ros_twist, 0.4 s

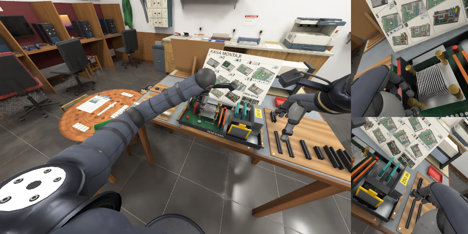R 499 -151 996, 0 0 -100, 100 0 0, 96, tips 15 -12 123, 21 106 124, 4 106 125, -13 107 122, -28 104 102. L 615 125 890, 0 0 -100, -96 -27 0, 9, tips 14 -31 124, 18 -64 125, 7 -45 69, -10 -40 63, -22 -40 56. Base. Camera 125 36 1262, 66 32 -68, 44 -90 0

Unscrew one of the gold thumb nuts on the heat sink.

right_twist: {linear: {x: 0.000, y: 0.000, z: 0.000}, angular: {x: 0.00, y: 0.00, z: 0.00}}
right_gripper: {position: 0.096}
right_thumb: {thumb_x: 0.000, thumb_y: 0.000, thumb_z: 0.000}
right_index: {index_x: 0.000, index_y: 0.000, index_z: 0.000}
right_middle: {middle_x: 0.000, middle_y: 0.000, middle_z: 0.000}
right_ring: {ring_x: 0.000, ring_y: 0.000, ring_z: 0.000}
right_little: {little_x: 0.000, little_y: 0.000, little_z: 0.000}
left_twist: {linear: {x: 0.000, y: 0.000, z: 0.000}, angular: {x: 0.00, y: 0.00, z: 0.00}}
left_gripper: {position: 0.000}
left_thumb: {thumb_x: -0.003, thumb_y: -0.031, thumb_z: -0.003}
left_index: {index_x: 0.007, index_y: 0.031, index_z: -0.006}
left_middle: {middle_x: 0.000, middle_y: 0.000, middle_z: 0.000}
left_ring: {ring_x: 0.000, ring_y: 0.000, ring_z: 0.000}
left_little: {little_x: 0.000, little_y: 0.000, little_z: 0.000}
cmd_vel: {linear: {x: 0.000, y: 0.000}, angular: {z: 0.000}}
